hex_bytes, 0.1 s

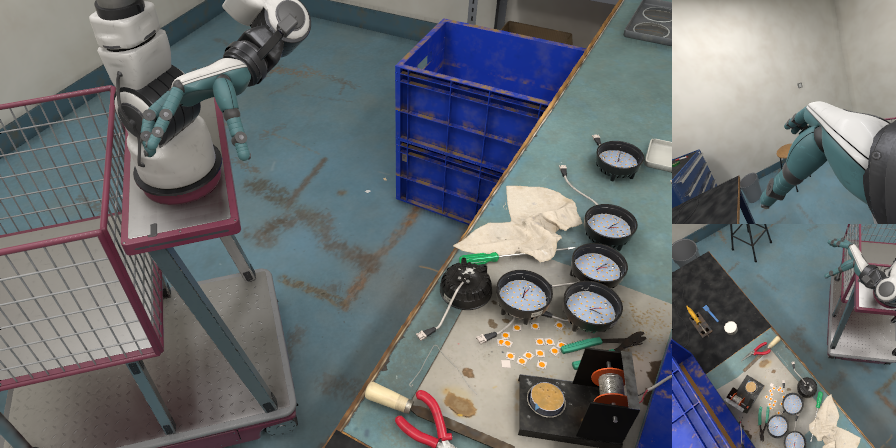R -214 479 640, -2 51 -86, -92 -34 -19, 96, tips 15 -12 123, 21 106 124, 4 106 125, -13 107 122. Camera 1650, -5 70 71, 100 7 0

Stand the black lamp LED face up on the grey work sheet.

7AD72481181381480B000800800800800800800800800800800800800
